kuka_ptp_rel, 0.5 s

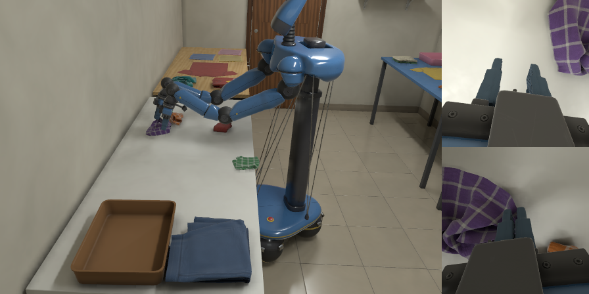R joints 3 52 62 6 -95 -16, 765 -229 50, 33 9 -94, 25 -97 0, 7. L joints -18 55 64 -2 -105 7, 718 14 91, 24 -4 -97, -18 -98 0, 38. Torso joints 497. Base. Camera 696 1974 950, -14 -88 -45, -99 14 2

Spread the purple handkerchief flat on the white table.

R: PTP_REL {A1 0.36, A2 -4.73, A3 11.71, A4 -1.21, A5 -5.37, A6 5.06}
R: GRIP(5.3)
L: PTP_REL {A1 0.01, A2 0.02, A3 -0.07, A4 0.01, A5 0.04, A6 0.00}
